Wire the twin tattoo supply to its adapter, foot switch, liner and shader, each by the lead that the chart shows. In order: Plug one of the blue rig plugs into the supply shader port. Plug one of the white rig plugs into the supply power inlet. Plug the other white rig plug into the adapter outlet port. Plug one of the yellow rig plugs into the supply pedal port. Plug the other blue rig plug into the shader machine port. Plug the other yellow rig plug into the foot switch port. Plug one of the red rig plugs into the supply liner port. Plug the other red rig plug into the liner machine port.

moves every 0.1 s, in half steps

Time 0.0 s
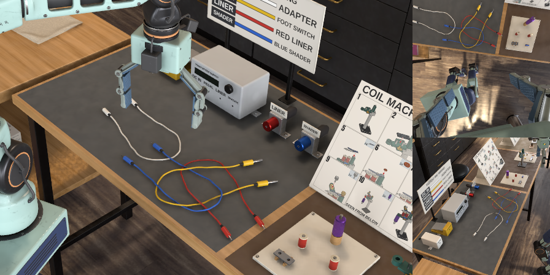C539 R487699514500600500592500461138e405636483

hold
B501502497
B505507488
B511514476
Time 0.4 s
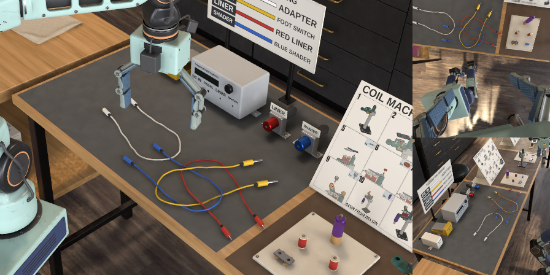C539 R486699514500600501591500459138e404636485

B517521464
B521526455
B524530449
B525532445
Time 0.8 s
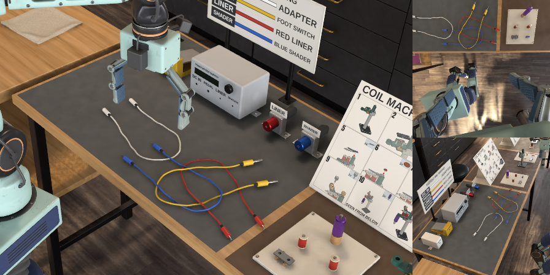C539 R481699516500600501584500446138e396636497

B526532444
B525531446
B523529450
B520525457
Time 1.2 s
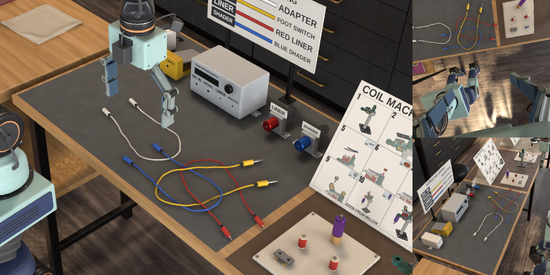C539 R475699519500600500575500434138e388636513

B516519466
B510513477
B504506489
hold
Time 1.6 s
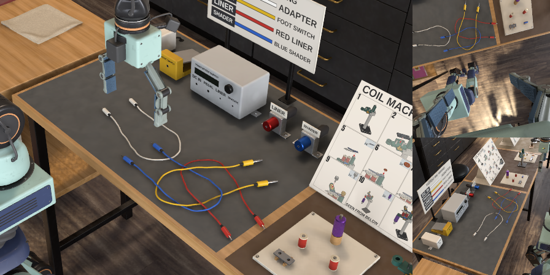C539 R473699520500600500571500430138e386636521

hold
hold
hold
hold
hold
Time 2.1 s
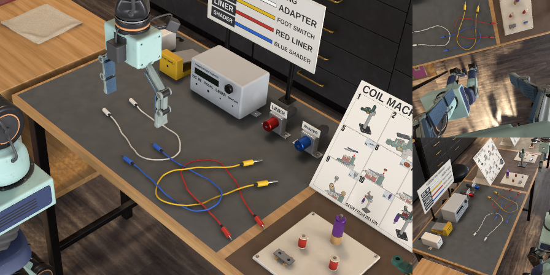C539 R474699519500600500571500430138e386636521

R503522523500498500460
R504544547500496500460
R506564567501486498460
R509572578505472496460
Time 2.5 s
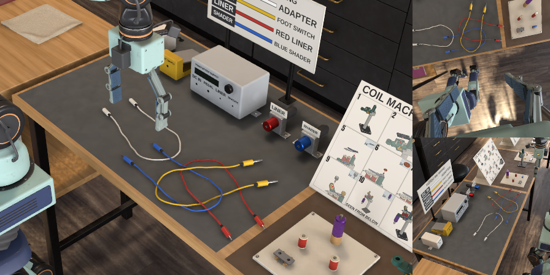C539 R475709530501600501576500435113e386636522

R508578582508458495460
R507578584508450495460
R508580587510444495460
R508580587512444496460
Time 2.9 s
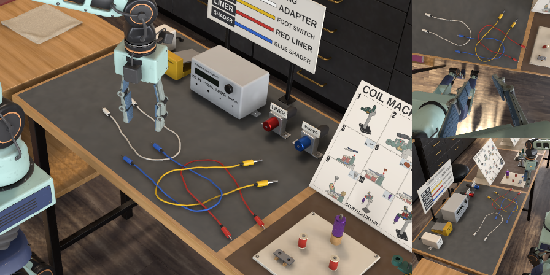C539 R476727549502600508595500468055e391635524

R509580585511442497463
R509578585511442497500
R507578584513442498500
R507580584512442500500
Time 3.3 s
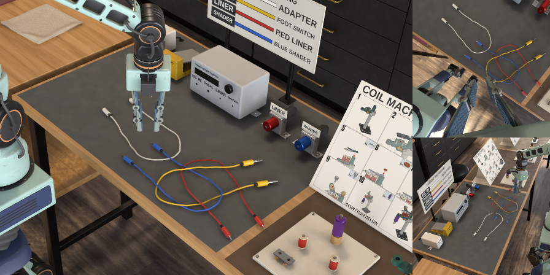C539 R478744567497599515599501510026e401634538

R509580585512442500500
R511580586512444500500
R510578583512446503500
R508580582510448503500
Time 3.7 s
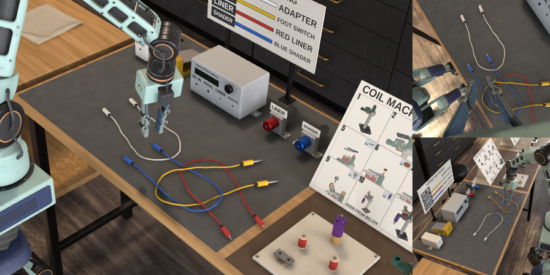C539 R480761585488597519587501550026e416639563

R509580581508460502500
R508574575506474501500
R507562562505486499500
R506546548
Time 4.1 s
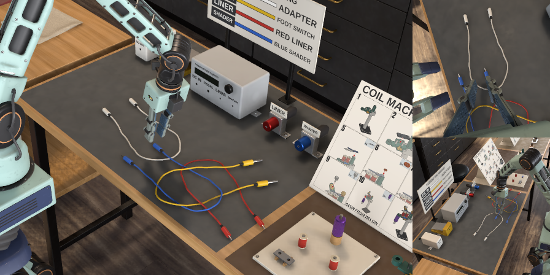C539 R481776600483597519577501564026e428648577

R503524525
R502508508
Re499502506
hold
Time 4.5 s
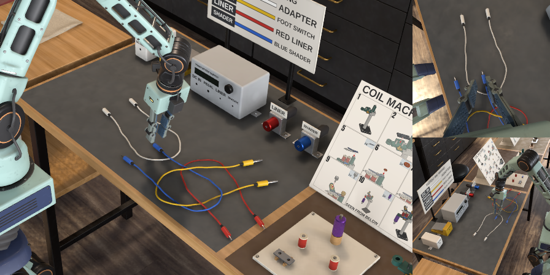C539 R481778602484597520577500564026e429650580

hold
R504520500
R510538503
R510544503
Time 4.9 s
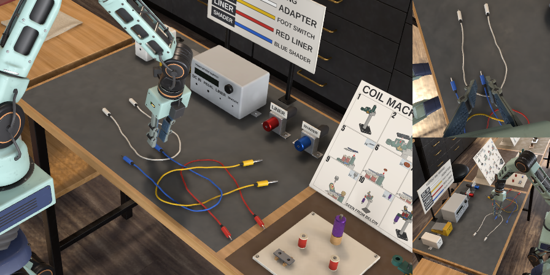C539 R482783603484597520577500564026e431653582

R505538503500502500500
R503528499
R500520500
R500510500
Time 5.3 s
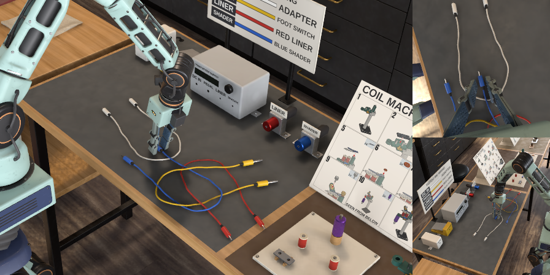C539 R483789603484597520577500563026e435656584

hold
hold
R500502500500500500474
hold
hold
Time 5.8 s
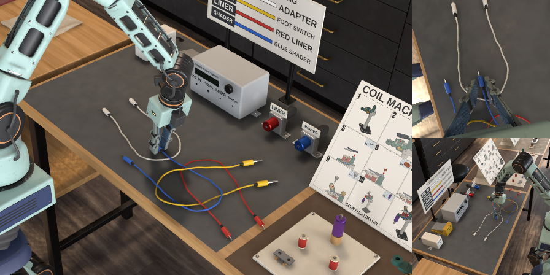C539 R483789603484597520577500563015e435656584

hold
hold
hold
hold
hold
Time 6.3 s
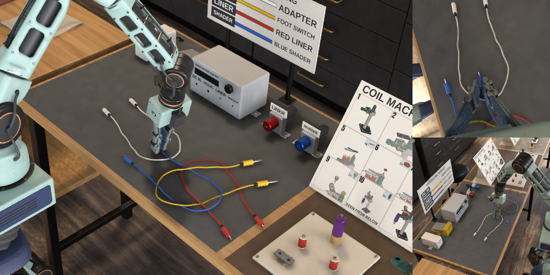C539 R483789603484597520577500563011e435656584

R508476507500502500500
R517450515500510500500
R528436524500530500500e471484498
R536440533499552502500
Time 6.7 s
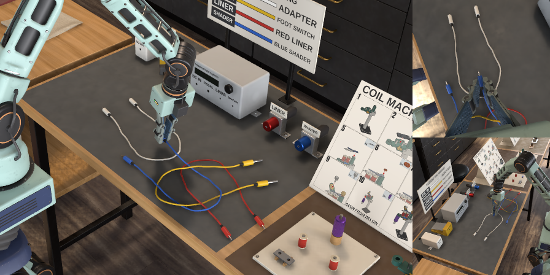C539 R486780605486597522584500555011e431653583

R545454541500564500500
R547470542500568500500
R548486543500568500500
R552494546500568500500e489520538
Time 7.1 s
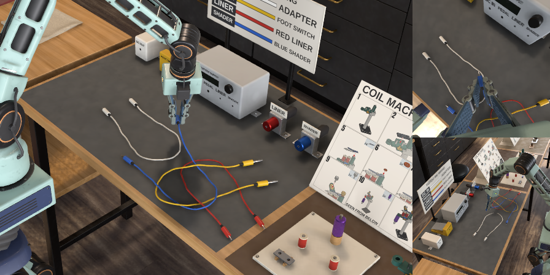C539 R496773615497597526600501508011e427654586

R554500547501570498500e489526545
R552504546501570498500e490530548
R552508546499570497500
R554512547499568497500
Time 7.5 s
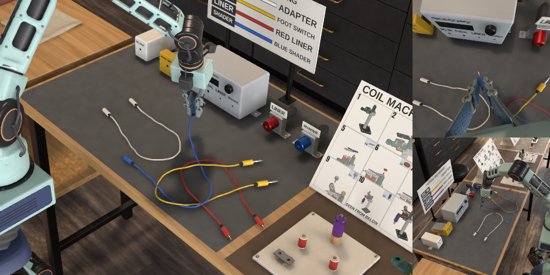C539 R507774625511597523591500458011e425661597

R558520551501562498500
R561528554501550498500
R554534549501532498500
R540532538e527554526
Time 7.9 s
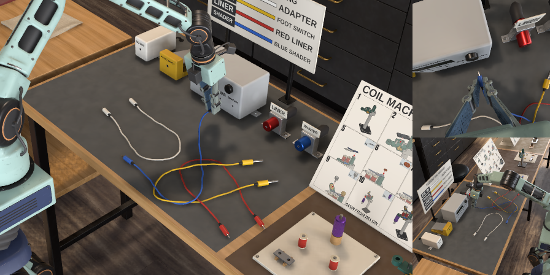C539 R519779636518597517569500428011e428674607

R522518518
R509506505
hold
hold
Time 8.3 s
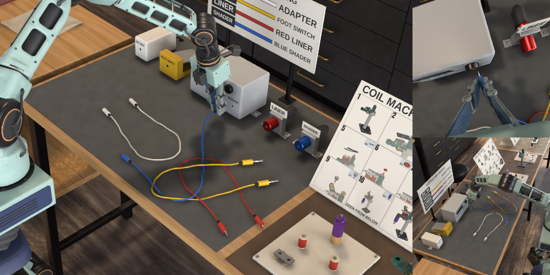C539 R522781639519596518569500428011e430678609

hold
R511500497
R522500495
R523500497
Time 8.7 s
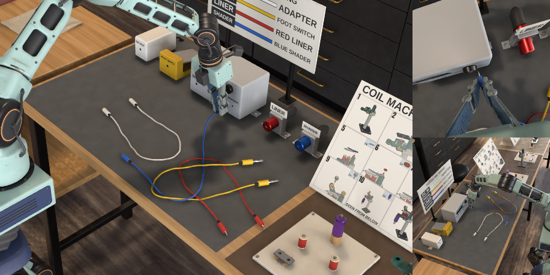C539 R525781638519596518569500428011e432679609

R512500503
R509498505
R508500507
R509500508
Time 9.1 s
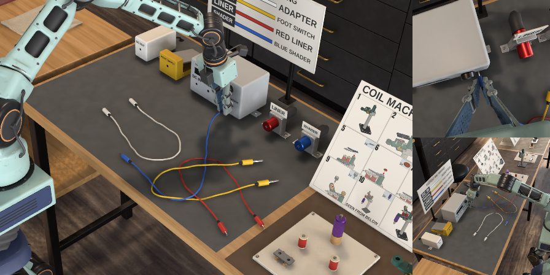C539 R527781639519596518569500428011e434680609

R508500507
hold
hold
hold
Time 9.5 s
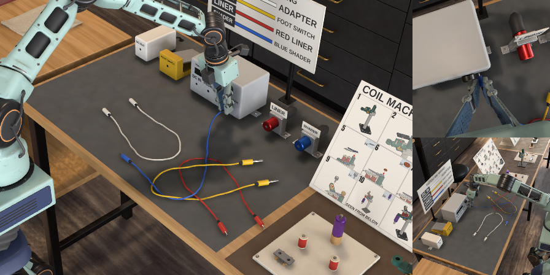C539 R527781639519597518569500428011e435681609

R508500507
R512500512
R515500514
R513500513
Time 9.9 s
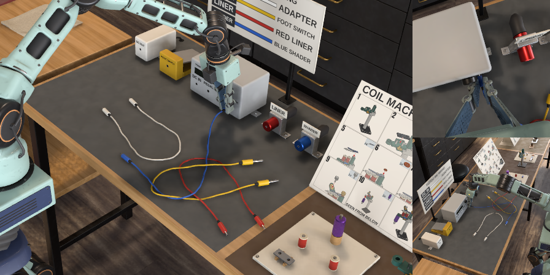C539 R528781640518597517569500428011e436683609

R516498517
R519498519
R521498520
R517498515
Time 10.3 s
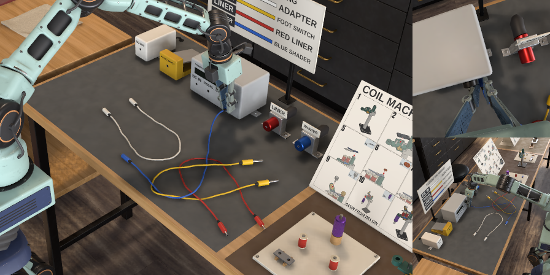C539 R529781641517597516569500428011e437684609

R508500507
R502500504
R498500499502500497500
R497500498
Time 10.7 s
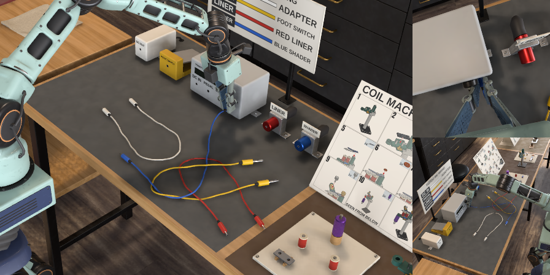C539 R529781641519597518569500428011e436683609

hold
hold
R497498498499500502515
hold
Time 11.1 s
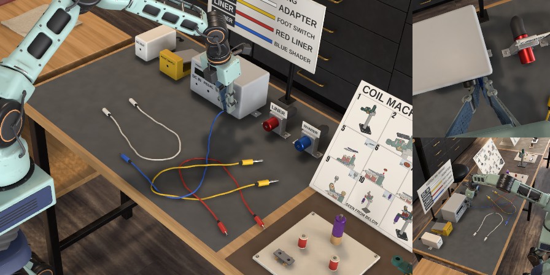C539 R529781641519596518569500428011e436682609

hold
hold
hold
R488476493
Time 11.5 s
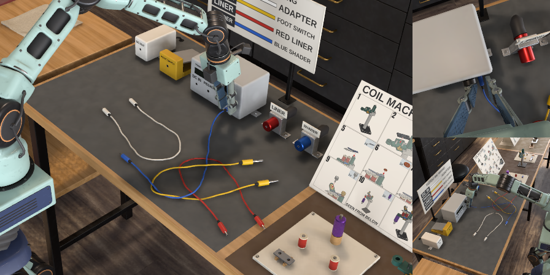C539 R529781641519597518569500428026e436682609

R469448486500496500500e465458493
R441440492500480500500e449440488
R414456506500462500500e447436479
R407478518499446502500e456442476
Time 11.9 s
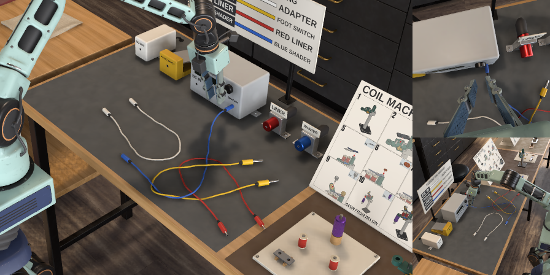C539 R517771640517596521579500438026e426670605

R408494524499436502500e472458476
R413504527499432502500e483468478
R416504526499432502500e486474480
R416502526499432502500e490478482
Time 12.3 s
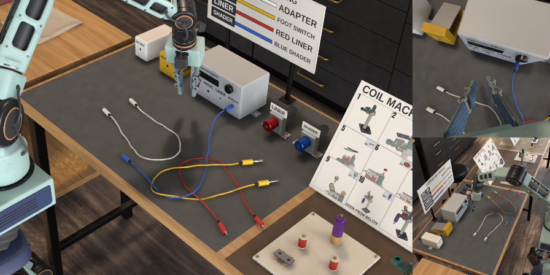C539 R498770645505597526599499483026e421662600

R416504526499432502500e489482487
R414504525501432503500e488486488
R415502524501434503500e489488491
R414512522500438500500e488492497
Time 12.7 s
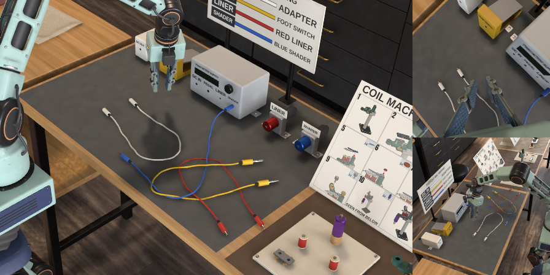C539 R480771650492597525594499533026e418659598

R412522526500442500500e485496502
R425530520499460502500e486504508
R442534514499482502500e487506511
R467526508
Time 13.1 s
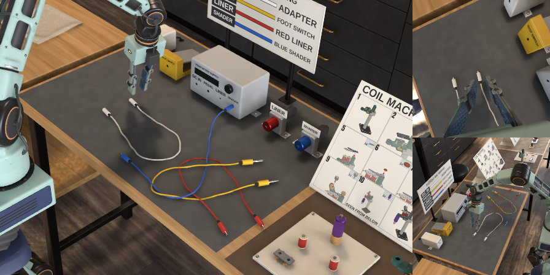C539 R464777654485597521580500559026e415659599

hold
R500502500
hold
hold
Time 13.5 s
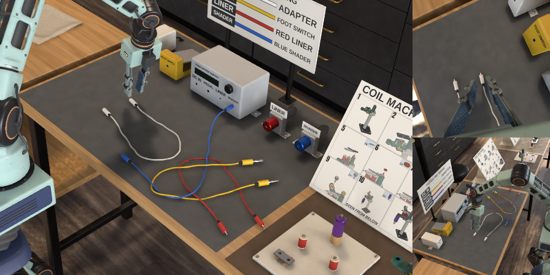C539 R462779654485597521580500559026e415659599

R500516500500502500500
R500534500500504500500
R500544500500504500500
R500540500500504500500
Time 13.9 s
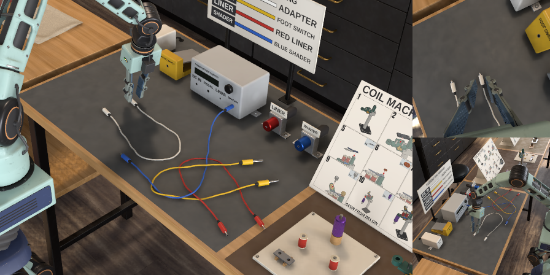C539 R462785655485597521582500558026e416661601

R500530500
R500520500
R500512500
R498504499500500500490
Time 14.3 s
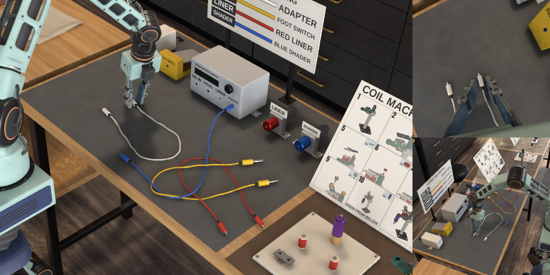C539 R462789655486597521582500557026e418663603

R498504499500500500490
R498504499500500500490
R498504499500500500481
hold
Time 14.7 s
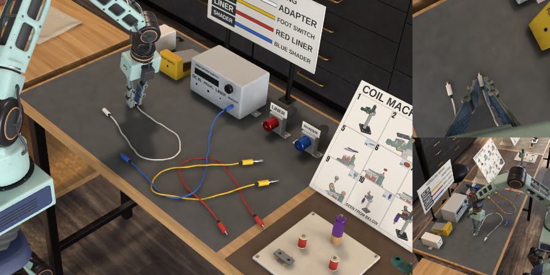C539 R462789654486597522582499557012e418663602

hold
hold
hold
R508480502500504500500
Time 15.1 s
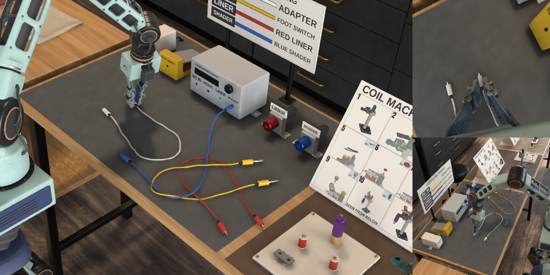C539 R462789654486597522582499557011e418663602

R518458504500512500500e488486493
R525448506500530500500e479484492
R529454506500548500500e475484492
R532464505500560500500e474490496
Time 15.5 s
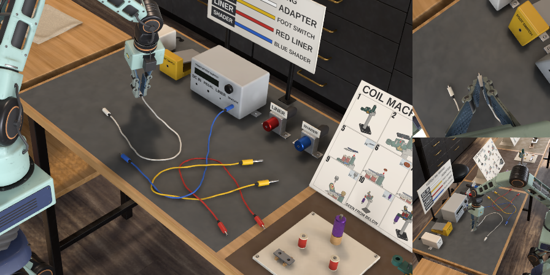C539 R467780656491597524592499538011e414660601

R536472506500564500500
R540482508500564500500
R543488510500564500500
R546498509500564500500
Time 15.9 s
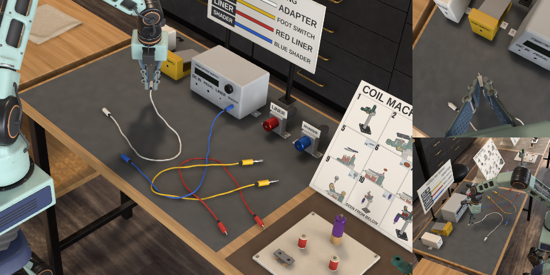C539 R475775657502597526600500491011e409660602

R546502509500564500500e480528532
R546506509499564497500
R544508513499564497500
R550514518501558498500
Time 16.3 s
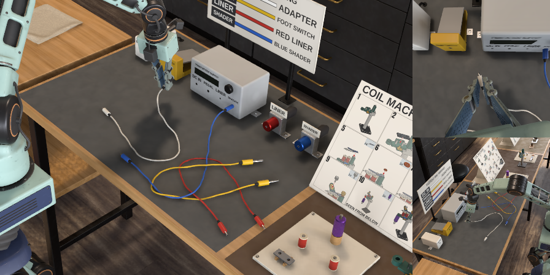C539 R485776659514597522584500446011e406667609

R554520523500550500500
R550524526500530500500
R540524527
R523516516
